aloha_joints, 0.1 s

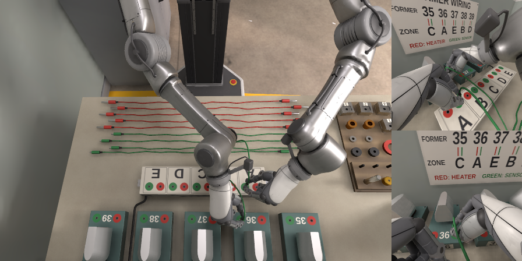R joints 56 -1 -52 41 10 -38 97, 832 110 84, 20 54 -82, 94 -34 1, 0, tips 17 39 134, 17 62 136, 7 49 67, -11 46 60. L joints 49 40 -52 74 90 -42 14, 738 136 95, -23 -53 -81, -93 38 2, 0, tips 17 -39 135, 17 -61 136, 7 -49 67, -11 -47 60. Torso joints 830. Base. Camera 888 8 844, -40 -4 -92, -1 100 -4
[0.860, 0.699, -0.915, 1.299, 1.564, -0.725, 0.244, 0.00, 0.017, -0.039, 0.135, 0.017, -0.061, 0.136, 0.007, -0.049, 0.067, -0.011, -0.047, 0.060, 0.978, -0.011, -0.902, 0.720, 0.166, -0.671, 1.694, 0.00, 0.017, 0.039, 0.134, 0.017, 0.062, 0.136, 0.007, 0.049, 0.067, -0.011, 0.046, 0.060, 0.830, 0.000, 0.000, 0.000]

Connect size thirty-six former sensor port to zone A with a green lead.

[0.861, 0.691, -0.910, 1.278, 1.580, -0.732, 0.224, 0.00, 0.019, -0.056, 0.130, 0.020, -0.046, 0.130, 0.007, -0.049, 0.067, -0.011, -0.047, 0.060, 0.987, -0.008, -0.932, 0.701, 0.182, -0.653, 1.714, 0.00, 0.022, 0.053, 0.129, 0.019, 0.047, 0.131, 0.007, 0.049, 0.067, -0.011, 0.046, 0.060, 0.829, 0.000, 0.000, 0.000]
